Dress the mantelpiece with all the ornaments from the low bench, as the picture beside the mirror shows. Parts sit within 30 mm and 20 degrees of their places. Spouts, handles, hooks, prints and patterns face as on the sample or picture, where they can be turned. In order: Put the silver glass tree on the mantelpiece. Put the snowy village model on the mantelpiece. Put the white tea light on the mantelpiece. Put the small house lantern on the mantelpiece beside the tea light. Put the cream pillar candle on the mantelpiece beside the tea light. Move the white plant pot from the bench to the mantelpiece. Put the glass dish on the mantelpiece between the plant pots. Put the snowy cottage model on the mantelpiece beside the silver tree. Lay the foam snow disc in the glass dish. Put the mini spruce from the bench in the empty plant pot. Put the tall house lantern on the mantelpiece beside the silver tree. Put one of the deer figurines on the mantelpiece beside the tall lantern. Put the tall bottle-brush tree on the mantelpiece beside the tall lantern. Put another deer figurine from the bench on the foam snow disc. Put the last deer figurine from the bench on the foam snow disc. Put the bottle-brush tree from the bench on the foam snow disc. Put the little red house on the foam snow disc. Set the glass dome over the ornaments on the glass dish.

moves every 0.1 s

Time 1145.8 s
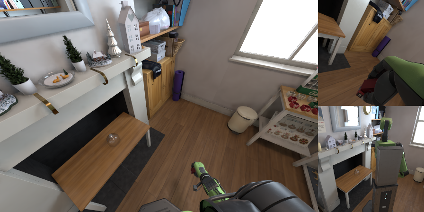C545 R564724314497599516495484599020t515528624i524563625m506562625r490543556e573630228 E486545

R499500501 B499501575
B500501578
B500501580
B500501581
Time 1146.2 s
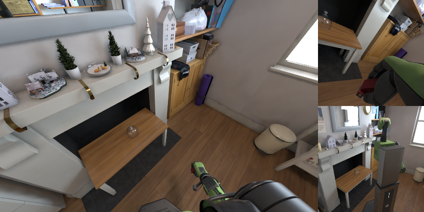C545 R563724314497599516495484599020t515528624i524563625m506562625r490543556e573630228 E486545

B499501581
B499502580
B499502578
B500502575
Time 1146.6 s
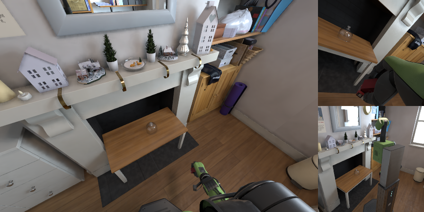C545 R563724314497599516495484599020t515528624i524563625m506562625r490543556e573630228 E486545

B500502570
B499502564
R500499499 B499502559
B499502553
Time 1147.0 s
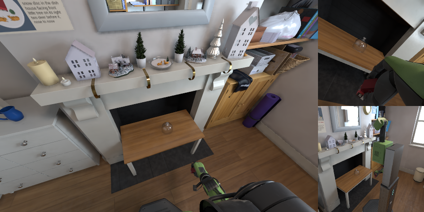C545 R563724314497599516495484599020t515528624i524563625m506562625r490543556e573630228 E486545

Rt500513497m500494498 B499502545
R501500500 B499502537
B499502530
B499502521
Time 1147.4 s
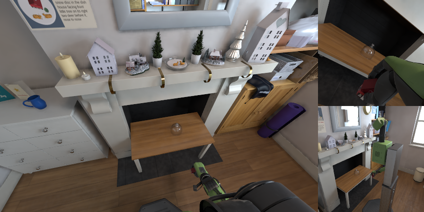C545 R564724313497599516495484599020t515528624i524563625m506562625r490543556e573630229 E486545

B499502513
hold
hold
hold
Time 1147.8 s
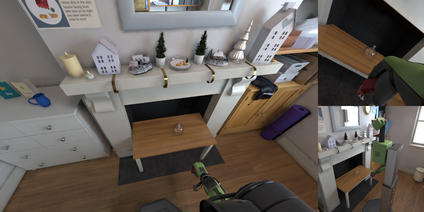C545 R564724313497599516495484599020t515528624i524563625m506562625r490543556e573630230 E486545

R498489506 B500500500
R495476512
R492465516501499499500
R490458517
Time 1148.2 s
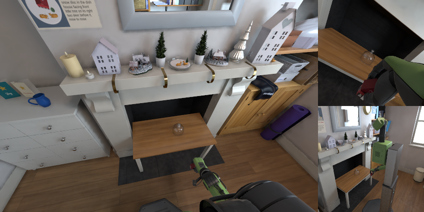C545 R561712319498599516494483598020t515528624i524563625m506562625r490543556e576628228 E486545

R489453518
R489452518501500499500
R489452519
R489452519502501499500
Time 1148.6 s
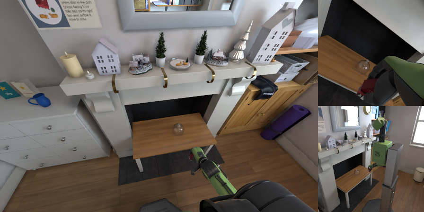C545 R556691327499598518494482598020t515528624i524563625m506562625r490543556e582625228 E486545

R489452520502501499500
R490452520503501499500
R490452519503502499500
R490452518503502498500
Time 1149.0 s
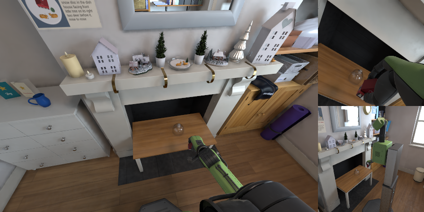C545 R552670336502598522496478598020t515528624i524563625m506562625r490543556e586624234 E486545

R490452518503502498500
R490452518504503499500
R491452518504503499500
R491451518504503499500
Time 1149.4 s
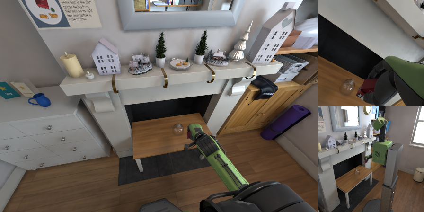C545 R548648344505596527500473596020t515528624i524563625m506562625r490543556e585625244 E486545

R491451517504503499500
R492451517504503499500
R492451517504503499500
R493451517504503499500
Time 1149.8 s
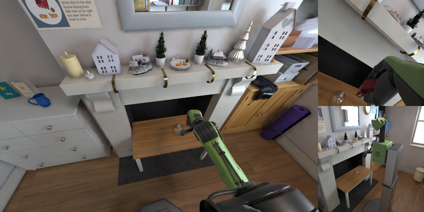C545 R544627351508594533504467594020t515528624i524563625m506562625r490543556e579628259 E486545

R493451517504503499500
R494451518504503500500
R494451518503502500500
R494450518502502499500
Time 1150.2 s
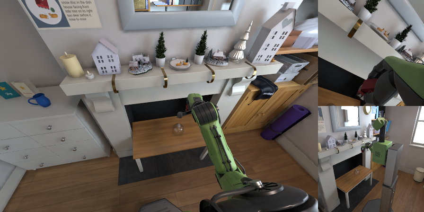C545 R542605359509592537508462592020t515528624i524563625m506562625r490543556e569626279 E486545

R495451518502501500500
R495451519
R495451520
R495452522500500501500
